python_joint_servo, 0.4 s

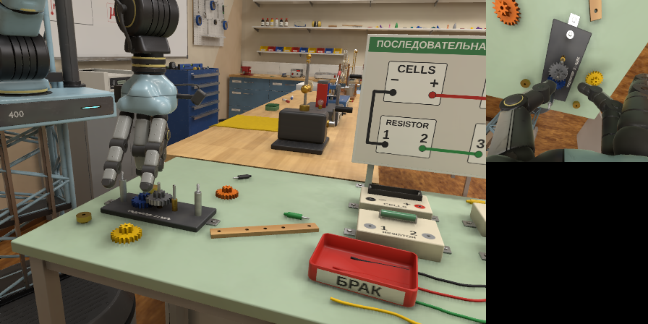R joints -2 29 -1 111 0 41 55, 670 11 929, -1 0 -100, 59 -81 0, 40, tips 0 -33 176, 30 121 161, 0 31 178, -30 125 157. Torso joints 475. Camera 1235 -384 1148, -62 73 -29, 76 65 3
arm.servo_j([-0.031, 0.510, -0.014, 1.929, 0.005, 0.708, 0.957])
arm.gripper.move(0.040)
arm.move_thumb(0.000, -0.033, 0.176)
arm.move_index(0.030, 0.121, 0.161)
arm.move_middle(0.000, 0.031, 0.178)
arm.move_ring(-0.030, 0.125, 0.157)
torso.move(0.475)

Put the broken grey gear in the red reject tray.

arm.servo_j([-0.096, 0.510, -0.054, 1.949, 0.040, 0.694, 1.214])
arm.move_index(0.030, 0.123, 0.158)
arm.move_middle(0.000, 0.030, 0.178)
